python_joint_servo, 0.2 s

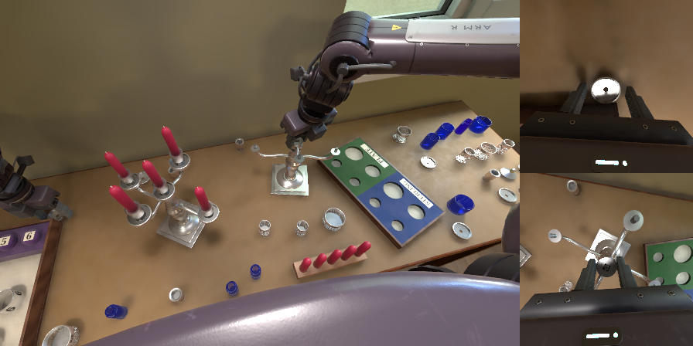R joints 111 51 -115 112 -66 -2 -46, 505 -205 970, 25 7 -97, 26 -97 0, 32. L joints 85 48 -123 52 -58 19 -88, 541 484 795, 0 0 -100, -15 -99 0, 63. Torso joints 741. Base. Camera 125 -16 1440, 54 -13 -83, -23 -97 0
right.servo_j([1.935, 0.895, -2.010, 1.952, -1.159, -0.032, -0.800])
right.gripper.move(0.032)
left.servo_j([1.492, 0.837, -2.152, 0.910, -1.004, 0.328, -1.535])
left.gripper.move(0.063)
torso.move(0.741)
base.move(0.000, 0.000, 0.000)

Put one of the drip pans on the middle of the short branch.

right.servo_j([1.913, 0.895, -2.017, 1.948, -1.138, -0.053, -0.807])
right.gripper.move(0.024)
left.servo_j([1.491, 0.839, -2.152, 0.910, -1.002, 0.327, -1.535])
